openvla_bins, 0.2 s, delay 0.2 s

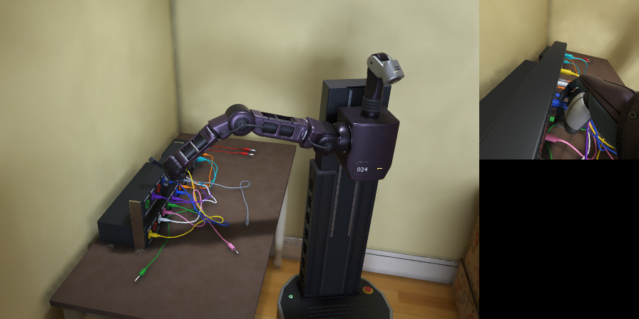R -271 87 1694, -47 66 59, 38 -45 81, 0, tips 9 31 89, 15 50 92, 6 38 53, -8 36 47, -18 35 43. Base. Camera 1054, 1 -88 -48

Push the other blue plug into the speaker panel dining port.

128 128 128 128 128 128 43 127 116 132 126 139 132 128 127 131 128 128 128 128 127 130 128 128 128
